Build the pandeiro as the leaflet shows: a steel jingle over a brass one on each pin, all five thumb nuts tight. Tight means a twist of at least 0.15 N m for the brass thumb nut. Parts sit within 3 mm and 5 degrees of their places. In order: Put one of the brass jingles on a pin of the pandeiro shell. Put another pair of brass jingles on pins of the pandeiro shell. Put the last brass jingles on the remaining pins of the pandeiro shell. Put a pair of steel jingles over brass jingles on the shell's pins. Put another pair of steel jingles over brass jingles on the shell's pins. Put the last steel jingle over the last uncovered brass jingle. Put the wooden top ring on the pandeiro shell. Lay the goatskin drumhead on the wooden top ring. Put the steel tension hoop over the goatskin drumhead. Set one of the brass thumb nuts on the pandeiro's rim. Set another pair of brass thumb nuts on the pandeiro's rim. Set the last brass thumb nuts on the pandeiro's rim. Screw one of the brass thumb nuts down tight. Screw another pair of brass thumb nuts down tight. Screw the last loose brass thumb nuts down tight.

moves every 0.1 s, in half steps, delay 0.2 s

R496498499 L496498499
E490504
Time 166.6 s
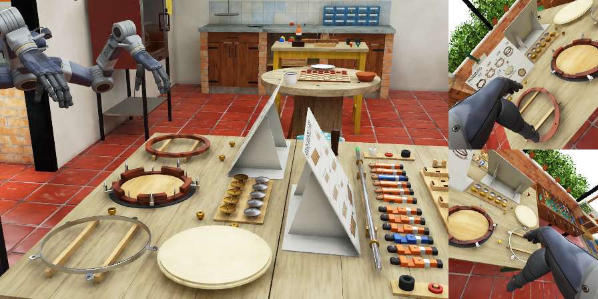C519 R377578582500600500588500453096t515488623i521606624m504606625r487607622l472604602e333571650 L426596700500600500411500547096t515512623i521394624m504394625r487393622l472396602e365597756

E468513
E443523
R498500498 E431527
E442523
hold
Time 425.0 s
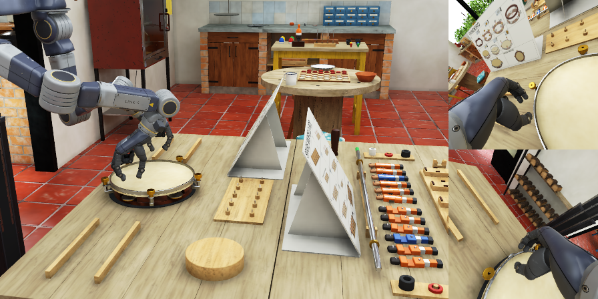C519 R419635588500600500402500480029t515525624i524569625m506569626r490540566l478539560e380566559 L431635651500600500408500461029t515475624i524431625m506431625r490460566l479461559e346613688

B465500501
B480500500
hold
hold
hold
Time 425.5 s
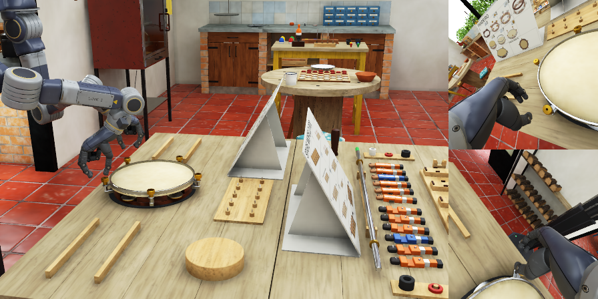C519 R400635591500600500402500480029t515525624i524569625m506569626r490540566l478539560e365566563 L412635655501600500408501460029t515475624i524431625m506431625r490460566l479461559e331613691

hold
hold
hold
hold
hold
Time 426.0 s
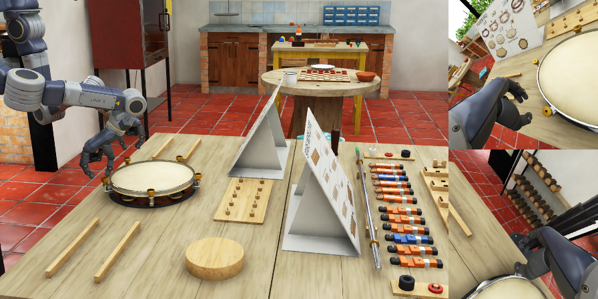C519 R401635591500600500402500480029t515525624i524569625m506569626r490540566l478539560e365566562 L413635654500600500408500460029t515475624i524431625m506431625r490460566l479461559e331613691

hold
hold
R500498522 L492498479
R502498542 L486498460
R505498548 L489498453
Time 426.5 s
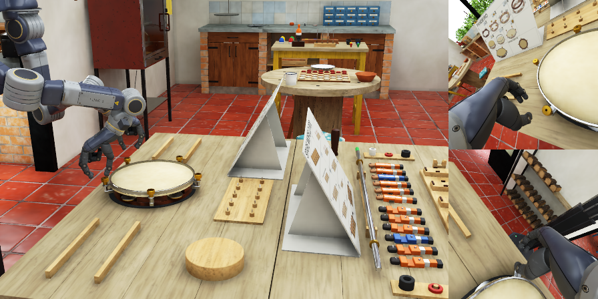C519 R401636591500600500402500480029t515525624i524569625m506569626r490540566l478539560e365566564 L413636654500600500408500460029t515475624i524431625m506431625r490460566l479461560e332613690

R505500540 L493500461
R502500524 L494500477
hold
R498498500 L496498499
hold
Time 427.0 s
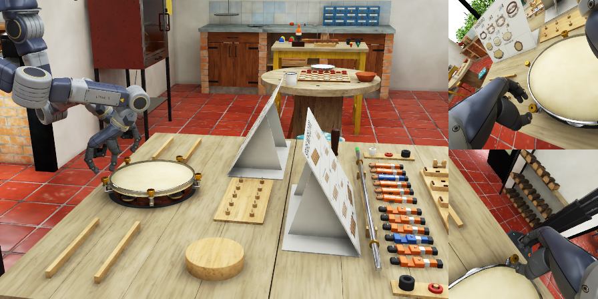C519 R403636601500600500402500480029t515525624i524569625m506569626r490540566l478539560e368566571 L411636644500600500408500460029t515475624i524431625m506431625r490460566l479461560e335612688

hold
hold
hold
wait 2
R496498499
hold
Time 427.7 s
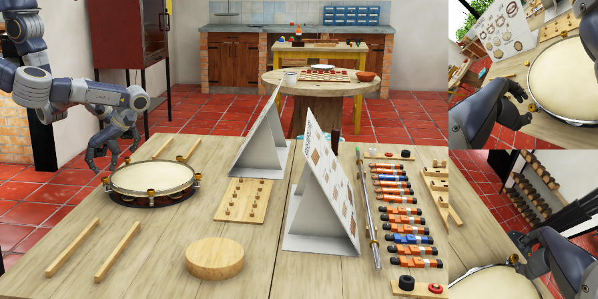C519 R403636601500600500402500480029t515525624i524569625m506569626r490540566l478539560e368566571 L411636644500600500408500460029t515475624i524431625m506431625r490460566l479461560e335612688

hold
hold
R498514498500502500500 L502516500
R496530499 L504530499
R496534501 L502534500
R498528500 L500530500500502500500
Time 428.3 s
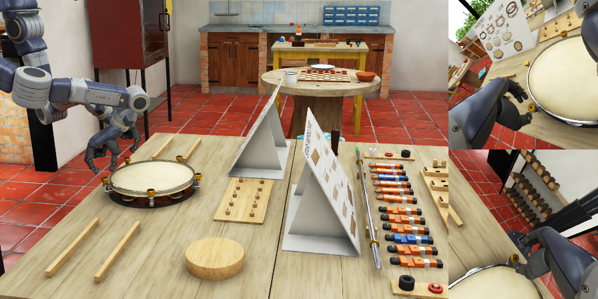C519 R403639600500600500402500481029t515525624i524569625m506569626r490540566l478539560e367568571 L412639644500600500408500460029t515475624i524431625m506431625r490460566l479461560e335612688

R498516500 L500516500
L498504500
hold
hold
hold
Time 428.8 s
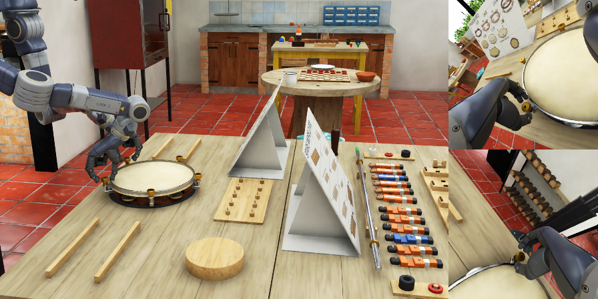C519 R403643600500600500402500481029t515525624i524569625m506569626r490540566l478539560e367569573 L412643644500600500408500461029t515475624i524431625m506431625r490460566l479461560e334613689

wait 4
R498500502t500508500i499492500m500491499 L496498501t500493500i500508500m500508500
Rt500511500i499488500m500488499 Lt500489500i500511500m500512500
Rt500506500i500493500m500494500 Li500511500
R496498501500502500500t501504498i500500499m500500499r500500499l500500499 L498498500500502500500t500499499i500499499m500499499
R498500500500510500500t501512496i499498498m500498497r500500497l500500498 L498500500500508500500t501492497i499500498m500501497r500500498l500500498
R498502500500524500500t502519493i498494497m500494496l501500497 L498502500500522500500t502484494i498504497m500505496r500500497
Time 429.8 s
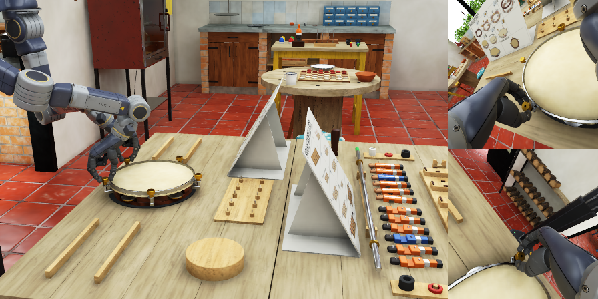C519 R403643601500600500402500481017t515529625i524562626m506562626r490540566l478539560e367569573 L412643644500600500408500461016t515470625i524439626m506439626r490460566l479461560e333613689

R496500501500554500500t502517494r500500497e492506481 L498500500500554500500t502483494i499507498m500507497l501500497
R494500499500584500500t502517494i499492497m499492497r500500497l501501498 L500500500500584500500t501483494i499508498m500508497r500500497
R496500499500596500500i499492498r500500497l501500498 L500498500498596498500t501483495r500500497l501499497
R496498501500596500500t503518495r500500497l500500498e457528435 L498498500498596498500
R496498501500596500500i499493498m500493498r500500497l500500498 L498498500500594498500m499507498r500500497l500500498
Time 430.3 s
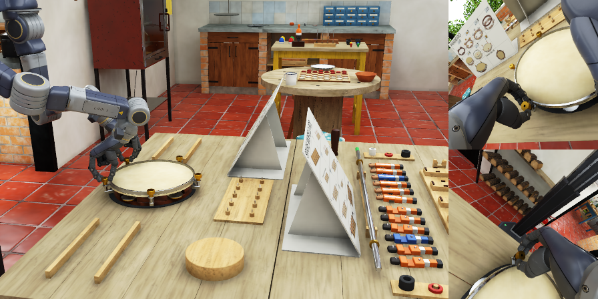C519 R403643601500600500407500537015t514532623i523561624m506561624r490540561l479540556e363573566 L412643644499600500401499517015t516469623i524439624m507439624r490460562l479461556e325614693

R496500501502594500500 L500498500500594498500l500500498
R496500501502596500500t503518494r500501498l500501498e423542435 L500500500500596500500r500499497l500500498e550494509
R496500501500602500500 L498500500500602500500
R496500501500606500500 L498500500500608500500t500482494m500506497r499499498l500499498
R496500501500608498500r499501498l500501498e396552466 L498500498498610500500
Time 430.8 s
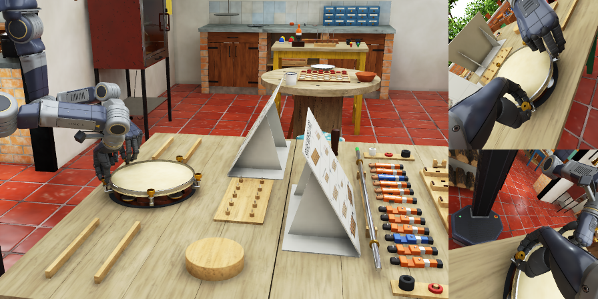C519 R403643600500600500462500593015t514532624i523562625m506561624r490540558l479540553e344583548 L412643644500600500443499582015t516469624i523439625m506440624r491459558l479460553e333613695

R496502501500610498500 L498498498498608500500
R496502501500610500500 L498498500500608500500t499483494m500505498r500499499l500499499
R496500501500608500500r500502499 L496498501500608500500
R498500500500604498500 L496498499502606502500
R498500502500602498500 L496498499502606502500
